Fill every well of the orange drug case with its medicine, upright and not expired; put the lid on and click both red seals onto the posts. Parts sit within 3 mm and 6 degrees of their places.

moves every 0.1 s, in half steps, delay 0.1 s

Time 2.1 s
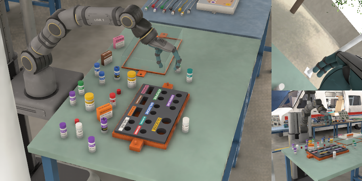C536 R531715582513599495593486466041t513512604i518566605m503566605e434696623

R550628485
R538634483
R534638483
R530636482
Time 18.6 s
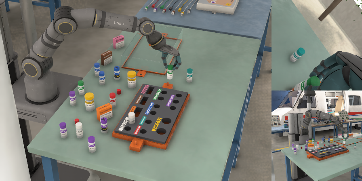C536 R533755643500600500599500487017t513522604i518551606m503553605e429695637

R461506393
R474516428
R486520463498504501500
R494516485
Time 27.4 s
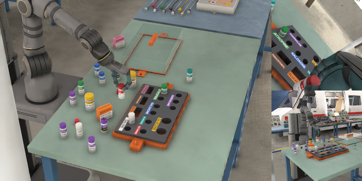C536 R488745596499600501595501468017t513524604i518553605m503553606e400685647

R576502380499524498500t500519494i499489496m501492496
R574512381497524499500t501519494
R572526386497524499500
R560546401497520499500
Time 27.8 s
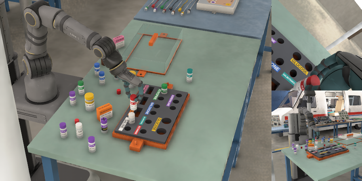C536 R499746577500600500590501456016t513523604i518553605m504552605e411689630

R548564425499516498500
R529566454
R515558479
R505536492t501516495i500492497m500493497
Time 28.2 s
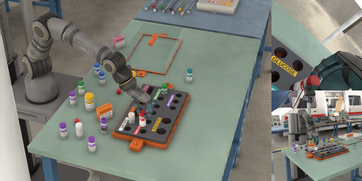C536 R505756567500600501587500450016t513523604i518553605m504552605e418694622

Rt501513496i500494498m500494497
hold
hold
hold
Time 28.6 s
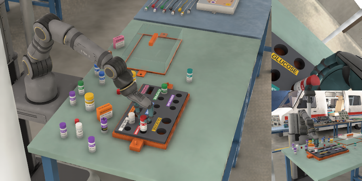C536 R505758567500600500587500450017t513523604i518553605m503553605e418695621

R500500500498500501500
R499504503496500501500
R499508503494500500500
R499512503
R501514502
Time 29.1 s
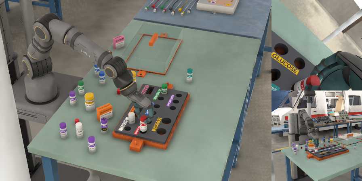C536 R505759567500600498587499450017t513523604i518553605m503553605e418694622

R500516500
R500518500
R500516500
R500516500
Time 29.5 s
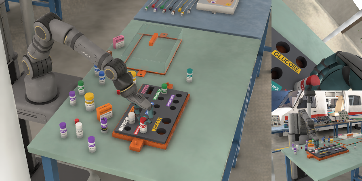C536 R505762568500600497587498450017t513523604i518553605m503553605e418695622

R500516500
R499516498
R499516498
R500514500
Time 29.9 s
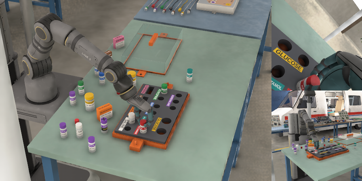C536 R505764568500600497587499450017t513523604i518553605m503553605e419695621

R500514500
hold
hold
hold
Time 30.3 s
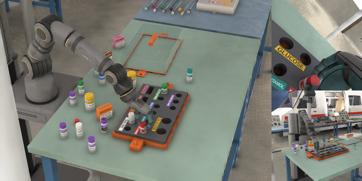C536 R505766568500600497587498450017t513523604i518553605m503553605e419695621

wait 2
Rt500507499i500497499m500497499
Rt500499500i500499500m500499500
Ri500501500m500501500
Rt500499500i500502500m500502500
Rt500499500i500503500m500503500
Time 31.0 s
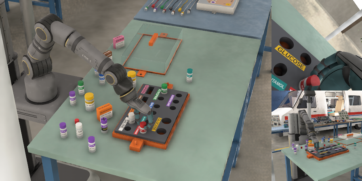C536 R505766568500600497587498450020t513521604i518554605m503554605e419695621

R500498500t500498500i500503500m500503500
R500482500t500492500i500509500m500510500
R499464503t500487500i500514500m500515500
R498442522500498500500t500487500i499514500m500515500
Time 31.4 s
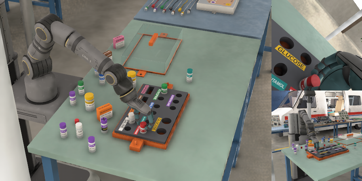C536 R505765568500600497587498450030t513518605i518560605m503560605e419695622

R495432547500494500500
R490442583501490502500
R485462611501486502500
R482482629503484501500
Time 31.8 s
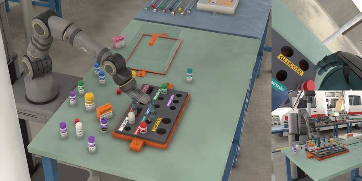C536 R504756576500600497588499453052t513507605i518572605m503572605e414691629

R481494638502484499500
R482498640503484501500
R482500640503484501500
R482500640503482501500
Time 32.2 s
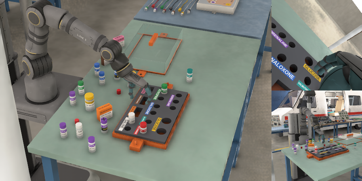C536 R501754597500600498592499461053t513507604i517572605m503573605e407686640

R481500638503482501500
R481500638503482501500
R481500638503484501500
R482500640503484501500e460500556
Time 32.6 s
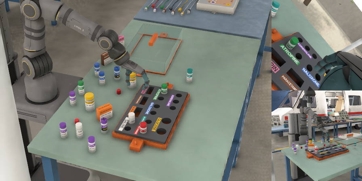C536 R498754620500600499595499470053t513507604i517572605m503573605e400685650

R481502638503484501500
R482506629503484501500
R485512617503486501500
R489518588503488501500
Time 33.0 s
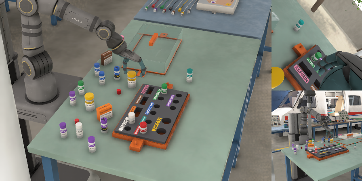C536 R495755642500600499598500478053t513507604i517572605m503573605e394685657

R493524559
R496520529
hold
hold
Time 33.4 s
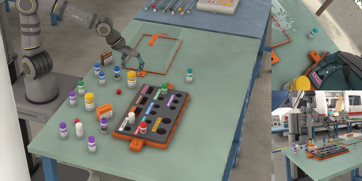C536 R494758651500600500598500482053t513507604i517572605m503573605e394686658

hold
hold
R502514499t500506500i500494500m500495500
R504528499
R504540499m500495500
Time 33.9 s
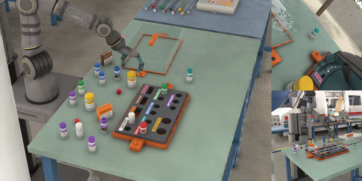C536 R494759652500600500598500482049t513509605i517570605m503571605e395685658

R501540497t499505500i500495500m500495500
R499528498i500495500m500495500
Rt500504500m500495500
Rt500504500i500496500m500495500
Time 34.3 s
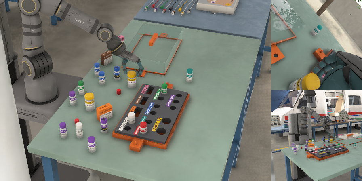C536 R494765652500600500598500482037t513514605i517563605m503564605e397685656

R501502497t500504500i500496500m500495500
Rt500504500i500496500m500495500
Rt500501500i501500500m500499500
Rt501508498i500496499m500498499
Rt501516496i500492498m500496498
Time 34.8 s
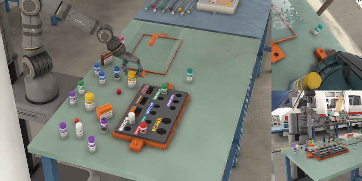C536 R494765652500600500598500482032t513516605i518561605m503560606e397685656

Rt501520495i499489497m500494498
hold
Ri499488497m501493498
hold
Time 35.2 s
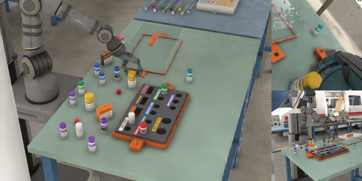C536 R494766652500600500598500482029t513518604i517560605m503560605e397685656

R501488497
R501470497
R508448486
R518430463500502500500
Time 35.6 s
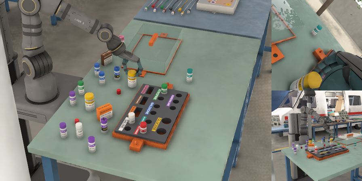C536 R494762651500600500598500482029t513518604i517560605m503560605e396685657

R533432431500504500500
R547448400500508500500
R558472379500508500500
R563488368500510500500
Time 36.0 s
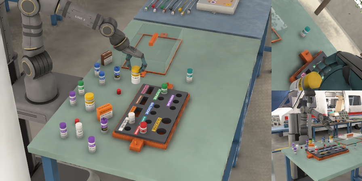C536 R500753639500600501598501479029t513518604i517560605m503560605e400685652

R565496363500510500500
R565500363500510500500
R565500363499510498500
R566502365499510498500
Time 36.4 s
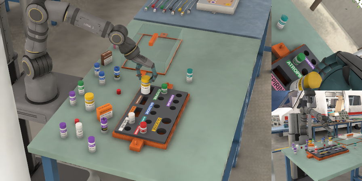C536 R511753618499600501597501474029t513518604i517560605m503560605e411687638

R564502366499510498500
R564500366499510498500
R563500368500510500500
R558500374500510500500
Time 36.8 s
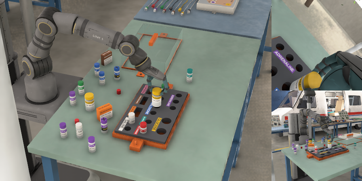C536 R521753596500600501595501469029t513518604i517560605m503560605e422695625

R548508398
R531518432497506499500
R517520466
R508516486
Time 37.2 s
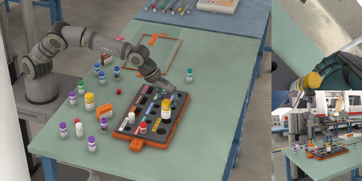C536 R527755583499600501594501466029t513518604i517560605m503560605e429703618

R502506495499500498500
hold
hold
hold
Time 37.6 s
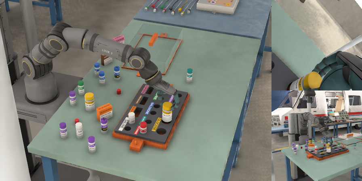C536 R528756583500600500594500466029t513518604i517560605m503560605e430703618

R500500500
R499504503
R497508503t503518495
R497512503
R498512501
R500514500
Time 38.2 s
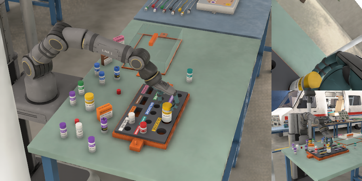C536 R527757583500600500594500466029t514518604i517560605m503560605e429703618

R500514500
R500516500
R500514500
R500514500t500518495
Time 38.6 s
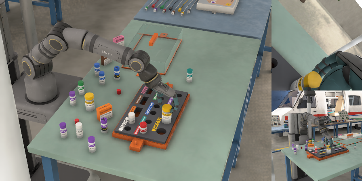C536 R527760583500600500594500466029t514518604i517560605m503560605e430703618

R500514500
R500516500
R499516498
R499514498
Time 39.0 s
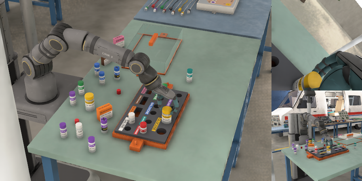C536 R527762583500600500594500466029t513518604i517560605m503560605e430703618

R499510498
hold
hold
hold
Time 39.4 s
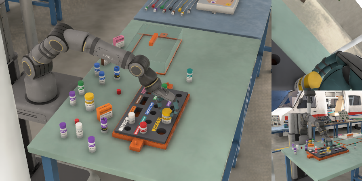C536 R527764583500600500594500466029t513518604i518560605m503560605e430703618

Rt501510498i500493499m500496499
Rt500501500i500499500m500499500
Rt500499500i500501500m500501500
Rt500499500i500502500m500502500
Rt500499500i500502500m500503500
R500498500t500498500i500503500m500503500
R500480500t500494500i500506500m500506500
R493460498t500495500i500505500
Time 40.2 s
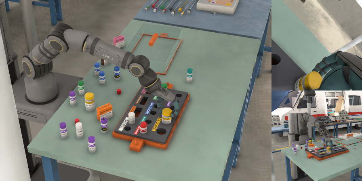C536 R527763583500600500594500466037t513514604i518564605m503565605e430703618

R463446493499506498500
R426448486499514498500
R388460481500522500500
R365476478500526500500
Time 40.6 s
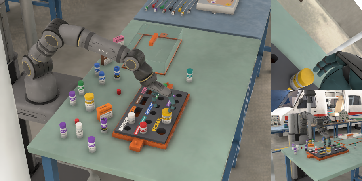C536 R519756582501600500592499461044t513511604i518567605m503568605e422697621

R352490474501528502500
R348496473501528502500
R348500473501528502500
R348500473501528502500
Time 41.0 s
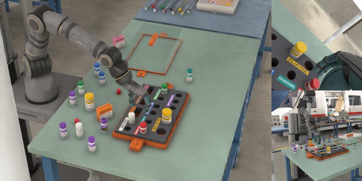C536 R495754578501600500585499447044t513511604i518567605m503568605e408688632

R348500473501528502500
R348500473501528502500
R348502473501528502500
R349506475501528502500
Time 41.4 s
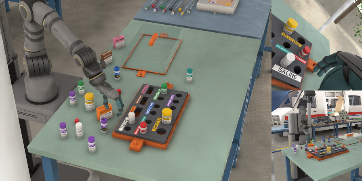C536 R471754573501600500576499435044t513511604i518567605m503568605e400685645

R357514474501526502500
R371524477501524502500e487502548
R403534482501518502500
R437538488501512502500
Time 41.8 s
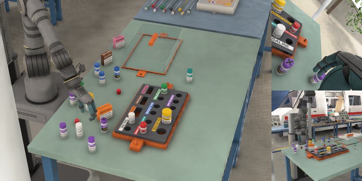C536 R450757570501600500566500425044t513511604i518567605m503568605e397685653

R469528493
R488516496
hold
hold
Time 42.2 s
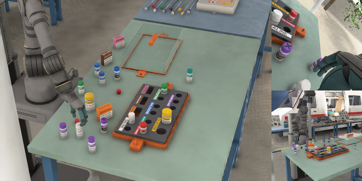C536 R446761569500600500564500424044t513511604i518567605m503568605e397685653

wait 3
R502500499
hold
hold
R502516499t500506500i500495500m500495500
R502530499
R501542497500502500500m500495500
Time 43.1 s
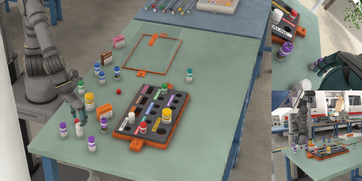C536 R446763569500600500565500424038t513514604i518564605m503565605e397685653

R502540499t500504500i500495500m500495500
R501528497t500504500m500495500
Ri500496500m500495500
Rt500504500i500496500m500495500
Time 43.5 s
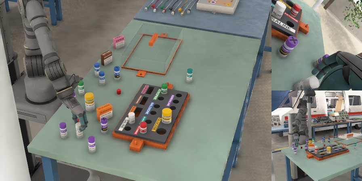C536 R446768569500600500564500423028t513519604i518559605m503559605e397685650

R500502500t500504500i500496500m500495500
Rt500504500i500496500m500495500
Rt500504500i500496500m500495500
Rt500502500i500496500m500495500
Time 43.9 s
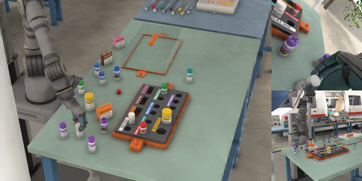C536 R446768569500600500564500423020t513522605i518555605m503554606e397685650

Rt500499500i500495500m500500499
Rt500505499i500498499m500498499
Rt501513496i500495498m500497498
Rt501519494i499493497m501494498
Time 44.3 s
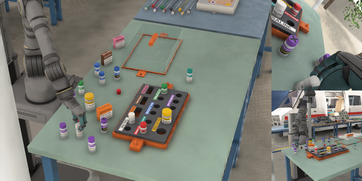C536 R446768569500600500564500423018t513522604i518553605m503553605e397685650

Rt501514496i499493498m501495498
R502490499
R502470499m500494498
R508442499500498500500
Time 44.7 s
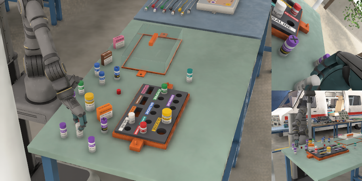C536 R446767569500600500564500423017t513524604i517553605m504554605e397685651

R519414499500494500500
R546402502500490500500
R581408503500482500500
R612430506500476500500
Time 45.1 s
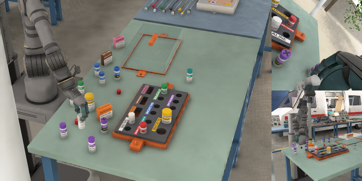C536 R452753569500600500567500426017t513524604i517553605m503553605e397685653

R633458506500470500500
R644480506500468500500
R648498507502466499500i500492497
R642518507501468497500t500515496i500491497
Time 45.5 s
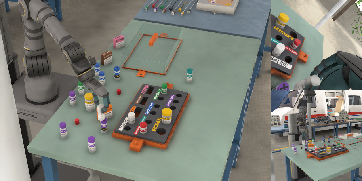C536 R473748570499600500579501438017t513524604i517553605m503553605e401685642

R627540506499472498500t501517495i500489496m501493497
R595556506499480498500t501518494
R557558504
R527548502499494498500
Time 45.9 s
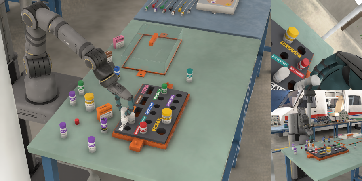C536 R490755571500600500586501449016t513524604i518553605m503553605e407688630

Rt501515496i499492498
Rt501512497i499493498m500494498
hold
R499502498
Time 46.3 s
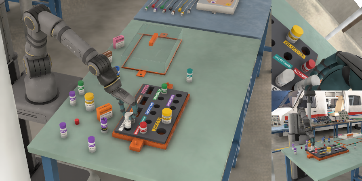C536 R491758572500600500586500450017t513524604i518553605m503553605e408689629

hold
hold
R498504501498500501500
R496508501496500500500
R496512501
